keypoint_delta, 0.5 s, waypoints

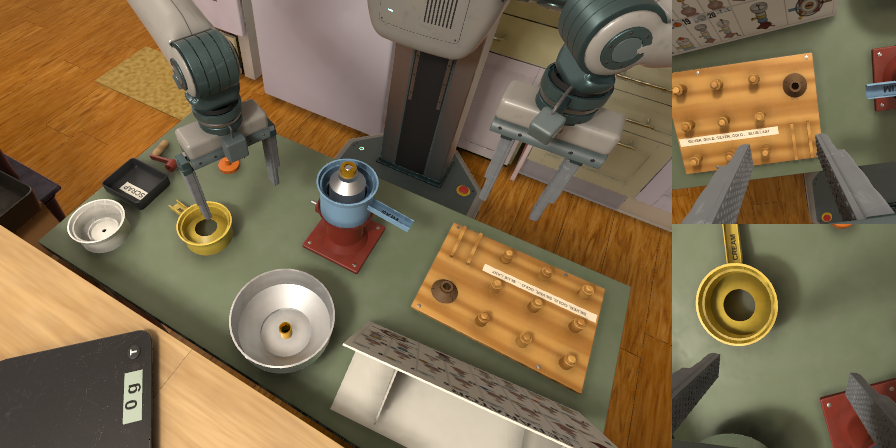R -162 584 481, 0 100 0, 81 0 58, 125. L 260 470 380, 0 100 0, -87 0 49, 63. Base. Camera 716, 1 82 58, 100 -2 0

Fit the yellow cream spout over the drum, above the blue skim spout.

R413559502499499499499500499 L500500500 B500500500
